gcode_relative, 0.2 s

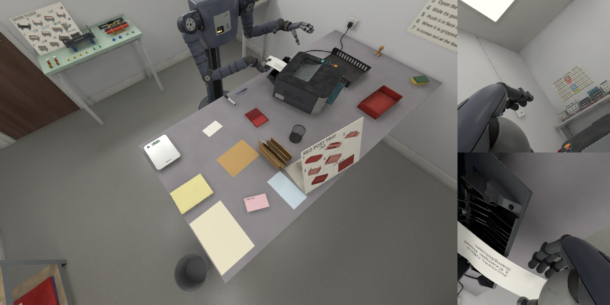R 359 244 136, -4 100 0, 1 0 -100, 43, tips 15 18 125, 21 75 125, 4 77 125, -12 76 122, -27 79 109. L 455 441 300, 85 14 -50, -49 -9 -87, 96, tips 15 13 123, 21 -106 124, 4 -106 126, -12 -107 122, -28 -104 102. Base. Camera 1263 -717 1084, -42 25 -87, 57 82 -4

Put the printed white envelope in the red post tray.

T1 G91 G1 X-1.3 Y0.2 Z0.7 A0.0 B0.0 C0.0 S35.0
T1 M100 (thumb) 0.1 3.3 0.1
T1 M100 (index) 0.0 -3.7 0.0
T1 M100 (middle) 0.0 -3.0 0.0
T1 M100 (ring) 0.0 -4.7 0.0
T1 M100 (little) 0.0 -2.1 0.0
